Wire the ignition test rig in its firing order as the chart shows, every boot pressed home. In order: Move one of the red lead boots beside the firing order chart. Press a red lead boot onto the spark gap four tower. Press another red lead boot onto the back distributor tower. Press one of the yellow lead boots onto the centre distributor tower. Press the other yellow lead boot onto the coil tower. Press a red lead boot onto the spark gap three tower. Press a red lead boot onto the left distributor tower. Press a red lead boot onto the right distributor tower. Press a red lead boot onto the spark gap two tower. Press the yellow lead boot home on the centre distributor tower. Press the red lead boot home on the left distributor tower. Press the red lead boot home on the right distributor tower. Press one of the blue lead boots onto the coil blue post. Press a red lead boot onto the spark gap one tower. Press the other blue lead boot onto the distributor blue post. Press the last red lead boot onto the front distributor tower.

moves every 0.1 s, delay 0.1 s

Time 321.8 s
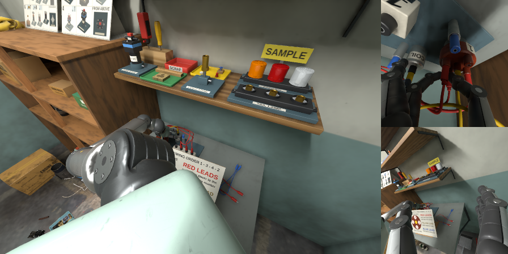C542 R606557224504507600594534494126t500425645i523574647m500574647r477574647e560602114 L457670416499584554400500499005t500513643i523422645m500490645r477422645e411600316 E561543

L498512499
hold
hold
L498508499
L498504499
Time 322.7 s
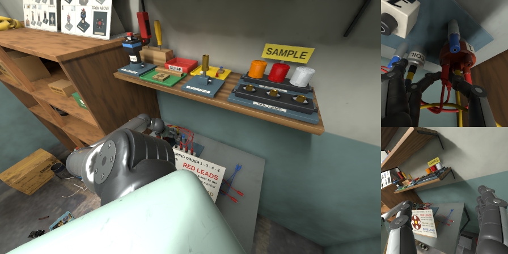C542 R606557224504507600594534494126t500425645i523574647m500574647r477574647e560602113 L457670415500585553400500499006t500513644i523422645m500490645r477422645e411600315 E561543

Lt500504501i500477485m500495501r500482489
Lt500505501m500494501
Lt500505501i500488490m500494501r500489492
L500499499t500505501m500495501r500492493
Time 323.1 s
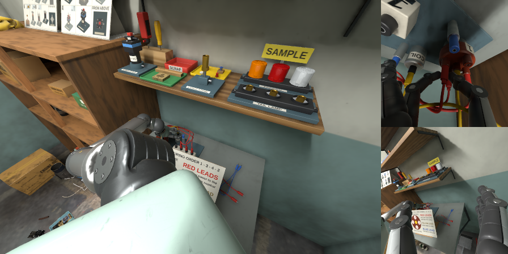C542 R606557224504507600594534494126t500425645i523574647m500574647r477574647e560602114 L456670415499585553400500499014t500517644i523401632m500485646r477405635e411600315 E561543

L500497497i500498498m500498500r500494495
L500494493
L501490487t500501500m500501500
L504484481501500500500t500499500
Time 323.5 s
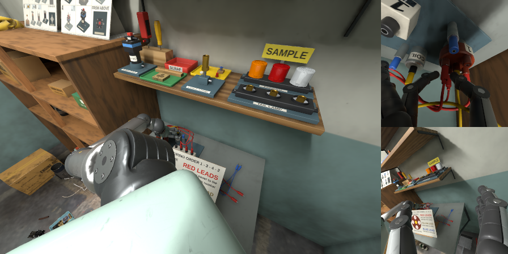C542 R606557224504507600594534494126t500425645i523574647m500574647r477574647e560602113 L457668413499585553400500499020t500520645i523398629m500482647r477398629e410600313 E561543

L509477479503498499500
L515471481505497498500
L522467488508495497500t500499500
L527465494510493497500
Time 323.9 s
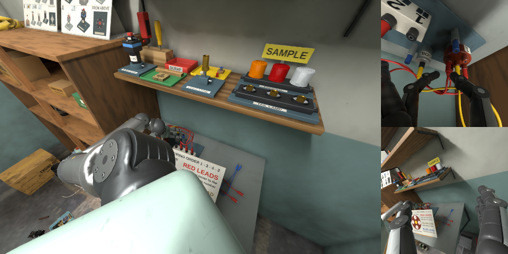C542 R606557224504507600594534494126t500425645i523574647m500574647r477574647e560602114 L462658405499582558400502496019t500519645i523398629m500483647r477397629e408601308 E561543

L531467500510493496500
L532470504510494497500
L526478504507496498500e512507516
L517486503505497498500e509504513
